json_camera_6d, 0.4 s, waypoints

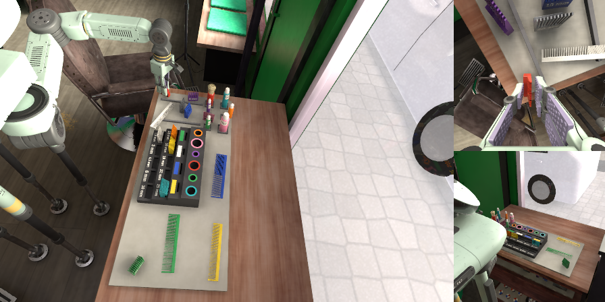R -261 -262 1049, -16 56 81, -43 70 -57, 20. Base. Camera 798, 16 -56 -81
{"arm": {"position": [-0.261, -0.262, 1.049], "rotation": [0.889, 0.439, -0.133, -0.431, 0.702, -0.566], "gripper": 0.020}, "base": [0.000, 0.000, 0.000]}

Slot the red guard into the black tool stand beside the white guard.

{"arm": {"position": [-0.261, -0.262, 1.049], "rotation": [0.889, 0.439, -0.133, -0.431, 0.702, -0.566], "gripper": 0.006}, "base": [0.000, 0.000, 0.000]}
